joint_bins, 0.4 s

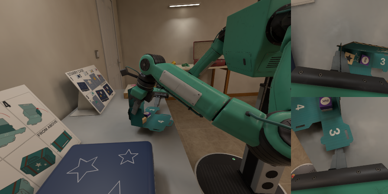R joints 33 22 -51 102 -132 66 -12, 563 28 28, 25 59 -76, 92 -40 0, 0. L joints 37 38 -32 106 -135 91 19, 641 255 118, 40 -13 -91, -31 -95 0, 1. Torso joints 702. Base. Camera 531 742 357, 12 -93 -34, -99 -11 -6

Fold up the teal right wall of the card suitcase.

140 121 129 133 130 143 139 0 128 128 128 128 128 128 128 1 128 128 128 128
